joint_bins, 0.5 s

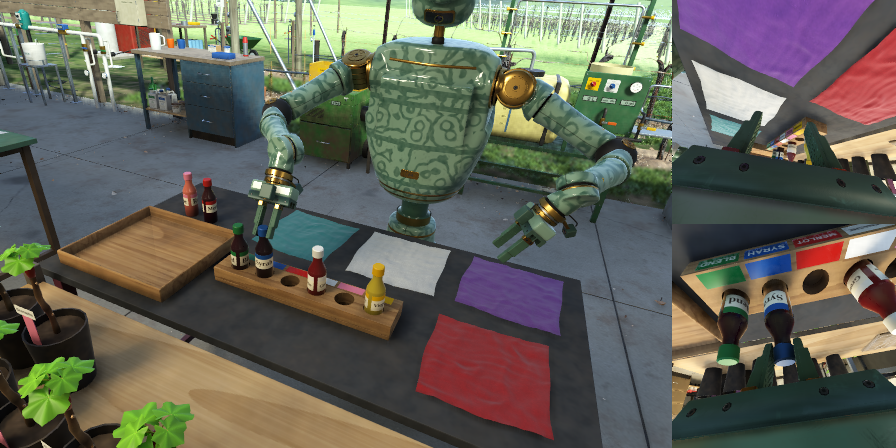R joints 66 35 -70 81 64 -73 65, 641 -214 161, 57 4 -82, -7 100 0, 26. L joints 18 66 -23 107 117 -80 -33, 413 315 160, 16 -55 -82, 96 28 0, 59. Torso joints 392. Base. Camera 1360 300 666, -80 -36 -48, -44 90 5

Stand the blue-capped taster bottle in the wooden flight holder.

124 126 127 123 122 135 126 43 128 128 128 128 128 128 128 137 128 128 128 128
